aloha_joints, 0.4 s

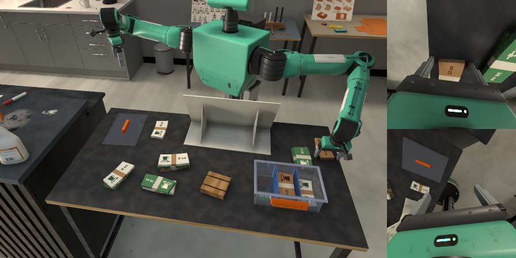R joints 105 78 -76 118 -73 114 -113, 423 -416 324, 0 -1 -100, -39 -92 1, 110. L joints 92 136 -113 123 82 -86 -160, 100 597 15, -19 -13 -97, 52 -86 1, 86. Torso joints 668. Base. Camera 1127 690 893, -58 -51 -64, -64 77 -2
[1.607, 2.371, -1.969, 2.151, 1.431, -1.492, -2.796, 0.78, 1.838, 1.358, -1.327, 2.065, -1.271, 1.989, -1.965, 1.00, 0.668, 0.000, 0.000, 0.000]

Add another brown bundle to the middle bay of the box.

[1.611, 2.372, -1.970, 2.150, 1.429, -1.495, -2.797, 0.51, 1.838, 1.358, -1.327, 2.064, -1.271, 1.989, -1.965, 1.00, 0.668, 0.000, 0.000, 0.000]
